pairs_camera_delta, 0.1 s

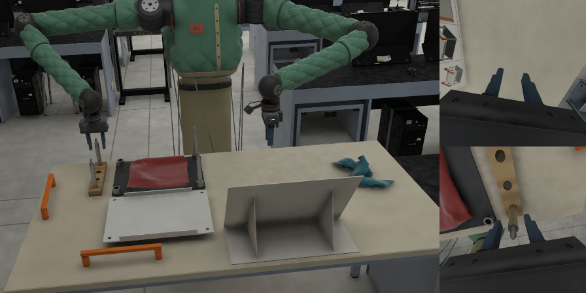R -517 -1 2023, 3 89 46, -99 8 -9, 44. L 185 -26 1792, 3 89 46, -6 -45 89, 38. Base. Camera 1029, -2 -89 -46

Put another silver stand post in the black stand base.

R: position x=+0 y=+11 z=+6 rotation rx=-0.1 ry=+0.0 rz=+0.0 | L: position x=+0 y=+0 z=+0 | base forward=+0 left=+0 turn_left=+0.0
